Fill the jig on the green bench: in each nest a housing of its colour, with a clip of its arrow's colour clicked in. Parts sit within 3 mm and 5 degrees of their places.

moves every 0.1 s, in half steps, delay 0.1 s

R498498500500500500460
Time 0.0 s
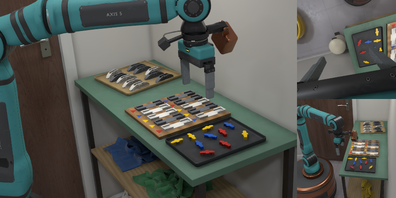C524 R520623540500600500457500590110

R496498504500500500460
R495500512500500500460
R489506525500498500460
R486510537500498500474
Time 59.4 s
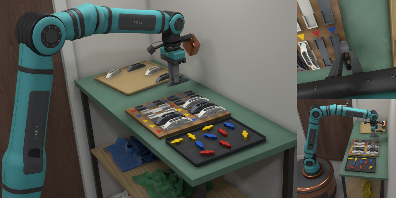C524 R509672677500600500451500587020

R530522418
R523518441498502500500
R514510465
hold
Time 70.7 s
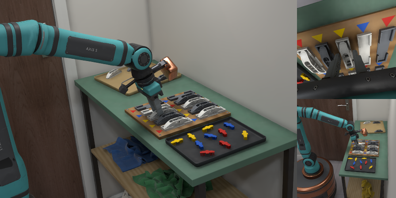C524 R490681633524596513453500588031

R492454534498498502500
R489462555498498504500
R485472573498496506500
R482480591498496506500
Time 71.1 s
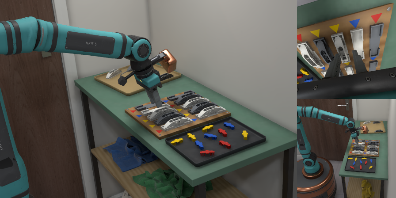C524 R490675637523597513453500588031

R479488605498496506500
R478494619498496508500
R474496629498496508500
R473500641498496508500
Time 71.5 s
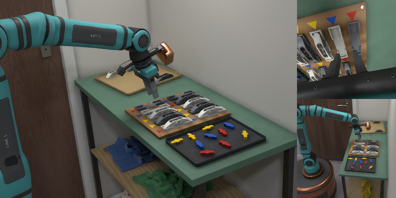C524 R487672653519597512451499587031

R471498650498496508500
R469498658498494508500
R470498664498494510500
R468498670498494510500
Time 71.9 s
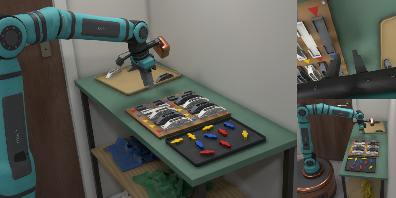C524 R483673676515598510449498586031

R468498672500496510500
R466498672500496510500
R466498672498496508500
R468498668498494508500
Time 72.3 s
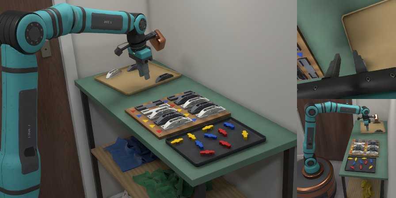C524 R478673703509599509447497585031

R470498666498494508500
R470498660498494508500
R471498654498496508500
R473498643498496508500
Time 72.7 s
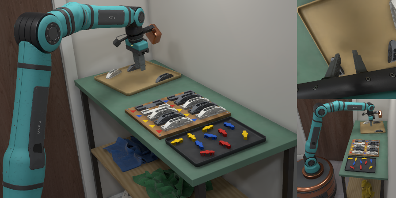C524 R473673729505600508445496583031

R474500633498496508500
R476508621500496508500
R477516609500496508500
R482524595500496506500
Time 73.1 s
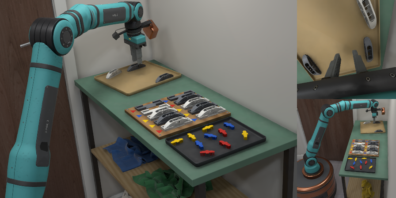C524 R469673751500600506443495582031

R484526579498498506500
R489524561498498504500
R492520542
hold
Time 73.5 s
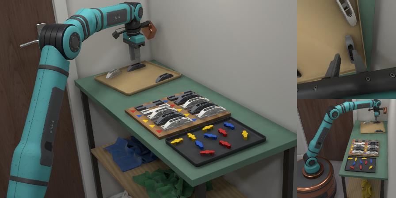C524 R467678765497600506442494581031

R496502510502500502500
hold
hold
hold
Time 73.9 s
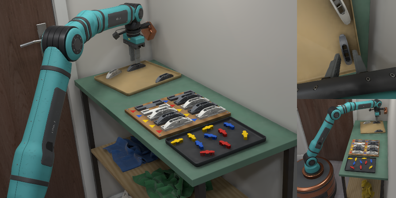C524 R466679769496600506442493581031

R498506498
R498514498
R498524498
R500528496
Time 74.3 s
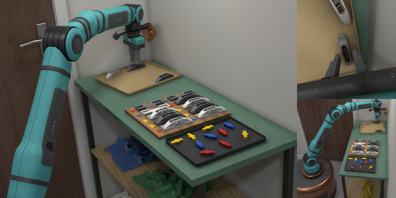C524 R466681769496600506442493581031

R500522496
hold
hold
R498496498500500500469
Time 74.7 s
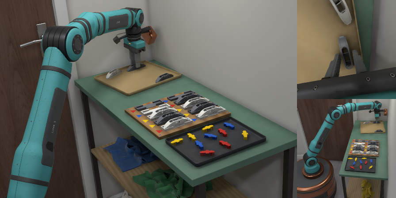C524 R466684769496600506442493581031

hold
hold
R500496498
hold
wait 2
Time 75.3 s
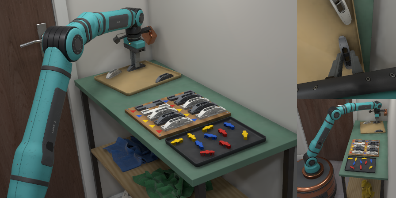C524 R466684769496600506442493581020

hold
R500496496
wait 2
R498470498
R500446496
R503428488
R511428473
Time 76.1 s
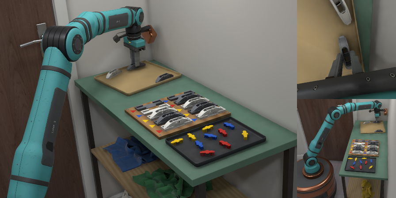C524 R466682769496600506442493581020

R520442455498502498500
R529454437
R540468414498504498500
R549480398498504498500
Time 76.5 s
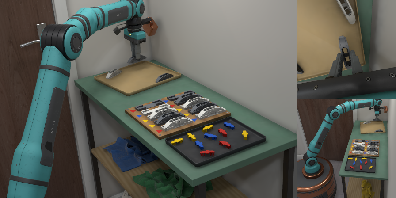C524 R469672763496600505442494581020

R556490379498506498500
R564494367498506498500
R567496355498506498500
R573496348498506498500
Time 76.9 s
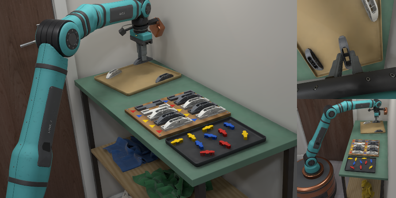C524 R477670746497600504444495583020

R575498342496506498500
R576498338
R576496338496504498500
R576496340496506496500
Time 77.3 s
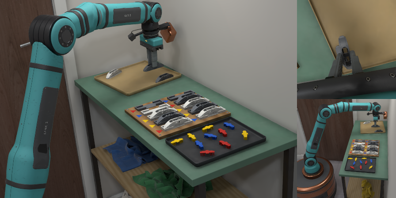C524 R489670723498600503447496585020

R573496344
R571500352498506496500
R566506363498504498500
R560514373498504498500
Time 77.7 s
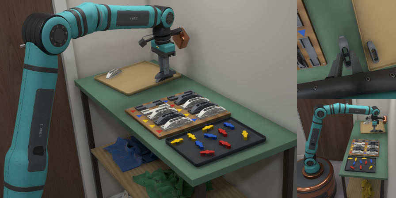C524 R501670698499600502449498586020

R553522389496504498500
R546526406496504498500
R535522426498504498500
R523518447
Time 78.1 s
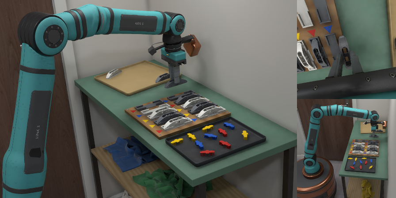C524 R510674680500600501451499587020

R512510467
R505504484
hold
hold
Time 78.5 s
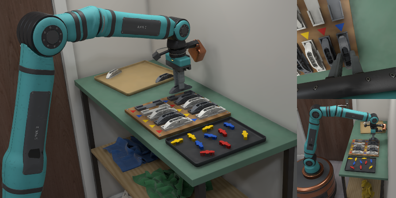C524 R513676673500600500452500588020

hold
R500500498502500502500
R500504498506500504500
R500512498510500506500
R500518498510500506500
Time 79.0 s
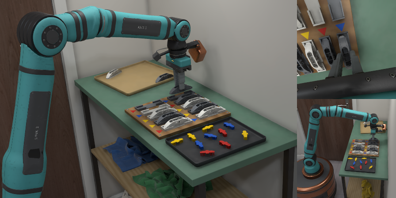C524 R513677673499600501452499588020

R498522498508500506500
R498522498
R498518498
R498514498500500500511
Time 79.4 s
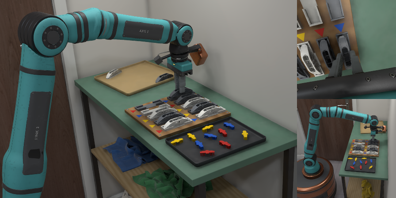C524 R513680673496600506453493588020

hold
hold
hold
hold
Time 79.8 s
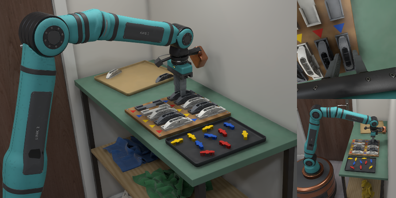C524 R513682673496600506453493588031

hold
R498480504
R495462512502500498500
R486450541502498496500
R473450569502496492500
R463460606502494490500
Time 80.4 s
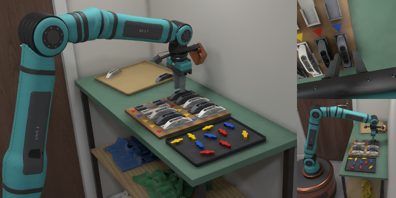C524 R512678675497600506452493588031

R452474632501492488500
R445488651501492486500
R441504659501492486500
R443518655501492486500
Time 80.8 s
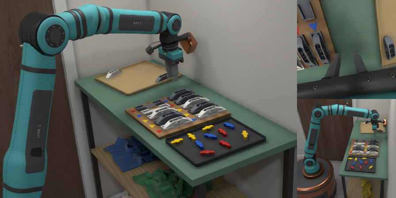C524 R506674694503600506449496586031

R449526643501492488500
R457528616502494490500
R468522586504496492500
R480514551
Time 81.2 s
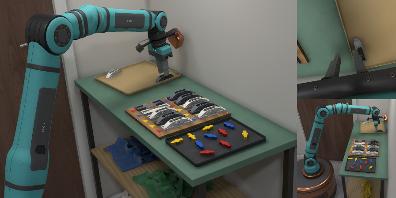C524 R498677717510599506445500584031

hold
hold
R498498500
hold
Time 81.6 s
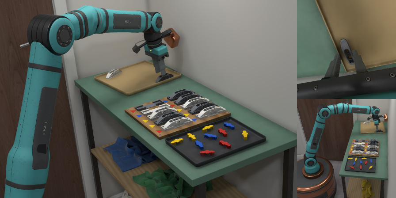C524 R495679724512599508444500583031

hold
R494498494500490500500
R492502490500482500500
R489506488500476500500
R492512490500474500500
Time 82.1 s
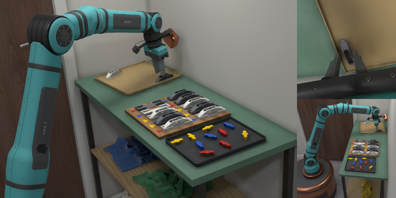C524 R495680724511599508441500581031

R494520494
R496524496
R498520496500496500500
hold
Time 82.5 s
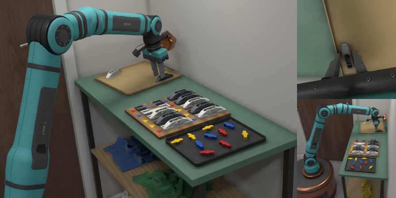C524 R494683723510599509433500574031

hold
R500498498500500500469
hold
hold
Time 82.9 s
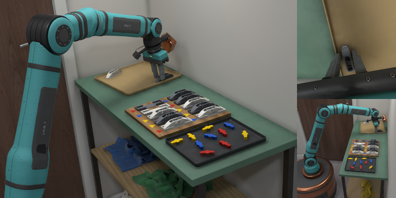C524 R494684722510599509432500574020

hold
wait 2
R498472498
R498448496
R495428484502502500500
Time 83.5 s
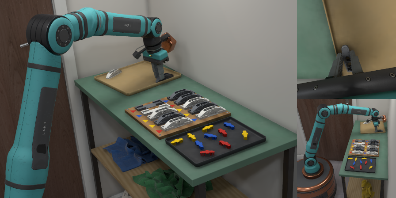C524 R494683723510599509432500574020

R492428468502504500500
R485440443500508500500
R480454421500510500500
R473470395500512500500
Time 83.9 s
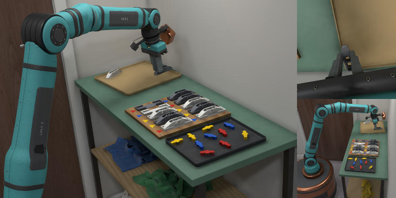C524 R492673718511599509434500575020

R468480375500512500500
R463490360500514500500
R461494350500514500500
R460498342498514500500
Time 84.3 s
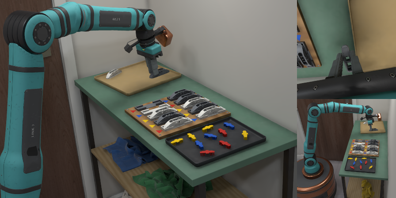C524 R488670699511599509440500580020

R460500340498514500500
R461508346498514500500
R463516354500514500500
R466522367500514500500
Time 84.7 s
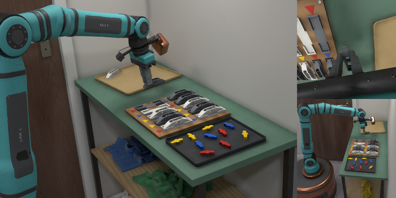C524 R482671674512599508446500584020

R470526383500512500500
R476522409498510500500
R483518433
R490510460498504500500
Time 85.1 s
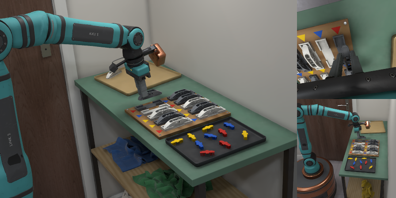C524 R477675657512599507451500587020

R495504480500502500500
R498500492
hold
hold
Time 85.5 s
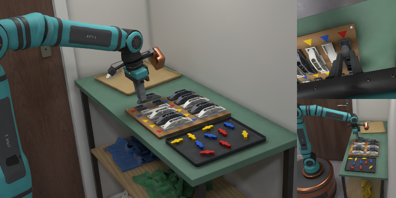C524 R476676653512599507453500588020

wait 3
R498498500
hold
hold
R498510498500502500500
R498520498
R498528498
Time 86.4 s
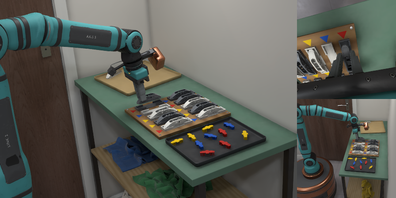C524 R476676654512599507453500588020

R498528498
R498520498
R500512500500500500511
R500506500
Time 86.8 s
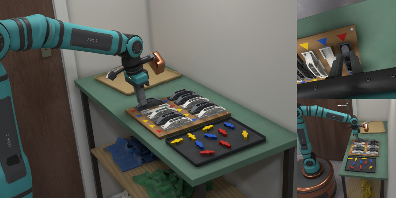C524 R476681654512599506453500588020

hold
hold
hold
hold
R496482500500500498500
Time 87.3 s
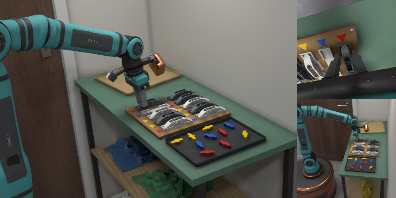C524 R476682654512599506453500588031

R494466506500498498500
R489454523502494496500
R482454543504490496500
R473462567504488494500
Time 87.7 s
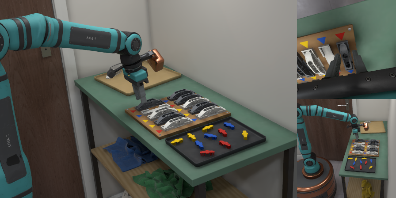C524 R475678656513599507452500588031

R464470588504486494500
R457480608506484492500
R450488625506482492500
R445492639508480490500
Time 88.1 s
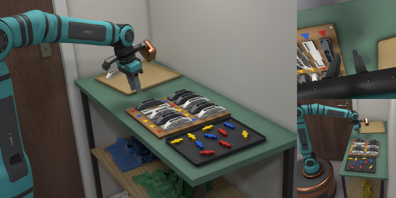C524 R470673669516598510445501584031

R439496649510480490500
R435496657510478492500
R434496663510478492500
R432496665510478492500
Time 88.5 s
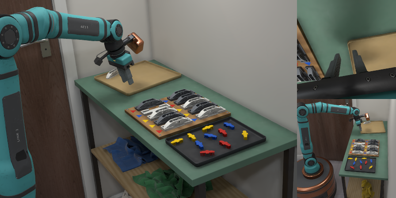C524 R461673693520597516436501577031

R432498665512480491500
R434498661512480491500
R437500655512480491500
R441506645510480494500
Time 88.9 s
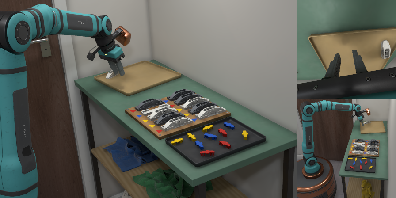C524 R451673719523595522428501570031

R444514633510480494500
R451522616510482496500
R459526600510484496500
R470522576508488496500
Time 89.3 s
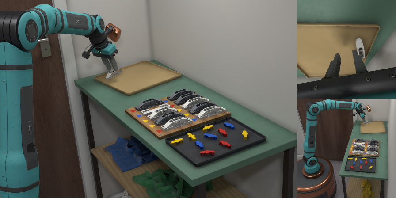C524 R442675740524593529421501562031

R478518553506490498500
R485508531
hold
hold
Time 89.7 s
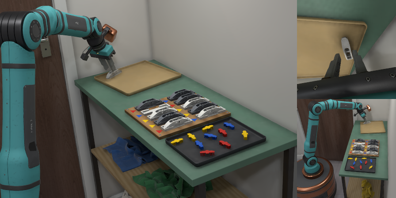C524 R439679749523592533418500558031

R500496500502500500500
R500496498
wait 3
R500504498
R500514498
